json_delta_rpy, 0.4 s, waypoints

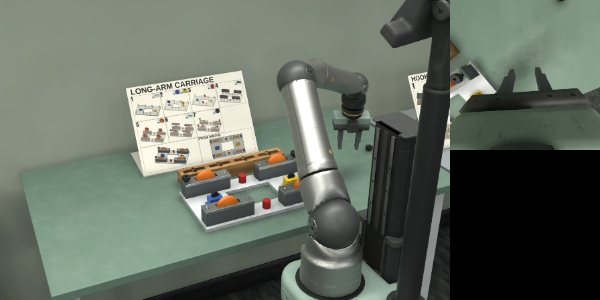R -334 -483 101, -6 -15 -99, -90 44 -1, 43. Base. Camera 704 950 959, -35 -82 -45, -92 40 -3

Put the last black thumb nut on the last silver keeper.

{"arm": {"position": {"x": -126.5, "y": -77.3, "z": -29.7}, "rotation": {"roll": -7.2, "pitch": 4.2, "yaw": 2.6}}, "base": {"forward": 0.1, "left": 0.0, "turn_left": 0.0}}
